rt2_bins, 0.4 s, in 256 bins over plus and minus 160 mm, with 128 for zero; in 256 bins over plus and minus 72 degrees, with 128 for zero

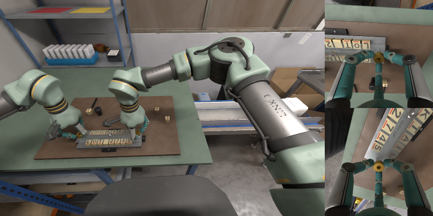R 424 86 972, 0 0 -100, 100 -4 0, 26, tips 0 -22 146, 18 11 147, -18 11 147. L 430 322 974, 0 0 -100, -52 85 0, 27, tips 0 22 146, 18 -10 147, -18 -11 147. Base. Head -3 45. Camera 108 -2 1427, 71 -4 -71, -6 -100 0

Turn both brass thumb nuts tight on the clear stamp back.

0 128 128 128 128 128 137 238 128 130 127 125 126 127 132 126 127 128 128 128 128 128 137 237 128 126 127 124 130 126 132 130 127 128 128 128 128 128
